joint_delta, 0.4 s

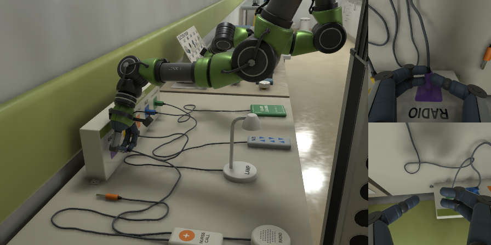R joints -1 -19 115 -44 -71 -71, 460 -285 143, 54 0 -84, 0 100 0, 36, tips 0 -27 129, 12 26 130, -12 26 131. L joints -10 16 71 -39 -85 -82, 580 201 62, 9 -4 -100, 12 99 -3, 5, tips 0 9 125, 12 -12 130, -12 -13 130. Torso joints 806. Base. Camera 205 1013 523, 21 -90 -39, -98 -22 -3

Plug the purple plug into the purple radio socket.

R500504496500499499501t500500500i500500500m500500500 L505541440499519509495t500484489i500517490m500517490 B500500500
